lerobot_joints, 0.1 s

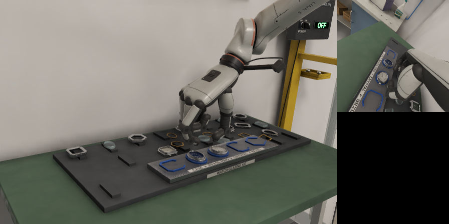R joints -32 36 91 31 61 -122, 502 435 42, 0 0 -100, -30 96 0, 23, tips 24 36 155, 24 97 157, 9 62 105, -14 57 93, -30 55 85. Torso joints 523. Base. Camera -234 758 370, 91 -28 -30, -28 -96 5
{"j1.pos": -31.8, "j2.pos": 36.3, "j3.pos": 91.5, "j4.pos": 31.2, "j5.pos": 61.3, "j6.pos": -122.2, "grip.pos": 17, "thumb_x.pos": 23.5, "thumb_y.pos": 35.5, "thumb_z.pos": 155.0, "index_x.pos": 23.8, "index_y.pos": 97.4, "index_z.pos": 156.7, "middle_x.pos": 9.0, "middle_y.pos": 61.6, "middle_z.pos": 105.4, "ring_x.pos": -14.1, "ring_y.pos": 57.4, "ring_z.pos": 93.3, "little_x.pos": -30.2, "little_y.pos": 55.3, "little_z.pos": 84.6, "t1.pos": 522.5, "forward.pos": 0.0, "left.pos": 0.0, "turn_left.pos": 0.0}

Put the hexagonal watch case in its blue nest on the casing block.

{"j1.pos": -26.2, "j2.pos": 38.5, "j3.pos": 87.8, "j4.pos": 28.9, "j5.pos": 64.3, "j6.pos": -123.3, "grip.pos": 17, "thumb_x.pos": 23.4, "thumb_y.pos": 35.6, "thumb_z.pos": 155.0, "index_x.pos": 23.3, "index_y.pos": 96.9, "index_z.pos": 156.6, "middle_x.pos": 9.0, "middle_y.pos": 61.7, "middle_z.pos": 104.8, "ring_x.pos": -14.2, "ring_y.pos": 57.6, "ring_z.pos": 92.9, "little_x.pos": -29.8, "little_y.pos": 55.3, "little_z.pos": 84.4, "t1.pos": 522.5, "forward.pos": 0.0, "left.pos": 0.0, "turn_left.pos": 0.0}
